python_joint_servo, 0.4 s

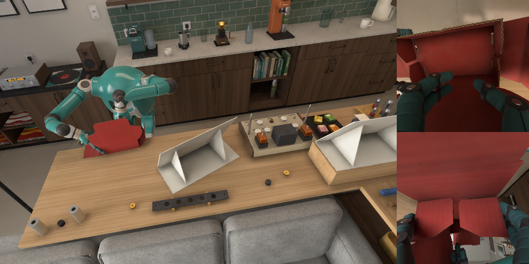R joints 97 52 -43 87 114 -74 -138, 549 0 900, -14 75 -64, -98 -18 0, 126, tips 0 -82 142, 12 61 147, -12 64 147. L joints 136 70 -78 98 -72 88 153, 544 139 974, 15 -14 -98, -4 99 -15, 33, tips 0 26 146, 12 -24 147, -12 -24 147. Torso joints 325. Base. Camera 1512 638 1854, -73 -5 -68, 0 100 -7
right.servo_j([1.685, 0.908, -0.755, 1.526, 1.986, -1.295, -2.415])
right.gripper.move(0.126)
right.move_thumb(0.000, -0.082, 0.142)
right.move_index(0.012, 0.061, 0.147)
right.move_middle(-0.012, 0.064, 0.147)
left.servo_j([2.365, 1.215, -1.367, 1.718, -1.257, 1.536, 2.678])
left.gripper.move(0.033)
left.move_thumb(0.000, 0.026, 0.146)
left.move_index(0.012, -0.024, 0.147)
left.move_middle(-0.012, -0.024, 0.147)
torso.move(0.325)
base.move(0.000, 0.000, 0.000)

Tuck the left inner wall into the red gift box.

right.servo_j([1.688, 0.907, -0.756, 1.523, 1.988, -1.299, -2.416])
right.gripper.move(0.124)
right.move_thumb(0.000, -0.079, 0.143)
right.move_index(0.012, 0.059, 0.147)
right.move_middle(-0.012, 0.063, 0.147)
left.servo_j([2.432, 1.397, -1.335, 1.736, -1.106, 1.665, 2.615])
left.gripper.move(0.034)
torso.move(0.324)
